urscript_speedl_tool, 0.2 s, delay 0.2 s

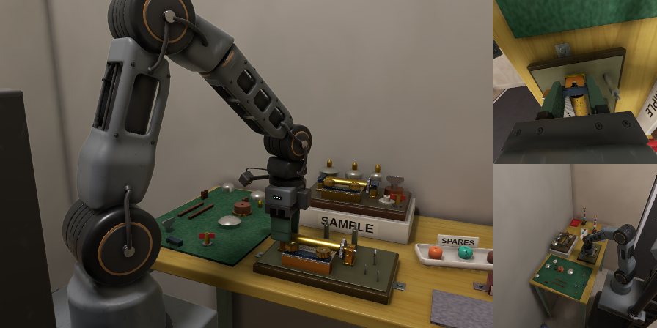R 78 339 756, 0 100 0, 44 0 90, 38. Base. Camera 1261, 0 25 97, 100 1 0

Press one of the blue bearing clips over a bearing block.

speedl(in_tool([0.000, 0.000, 0.025, 0.00, 0.00, 0.00]), a=5)
rq_move(179)
set_base([0.000, 0.000, 0.00])
